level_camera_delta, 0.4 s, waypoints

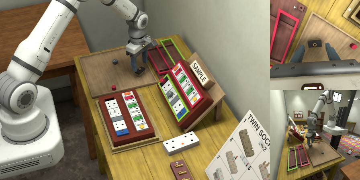R -46 1163 1515, 0 100 0, -64 0 -77, 59. Base. Camera 1225, -4 65 76, 100 6 0

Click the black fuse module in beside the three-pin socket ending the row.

R501521501500500500500 B500500500
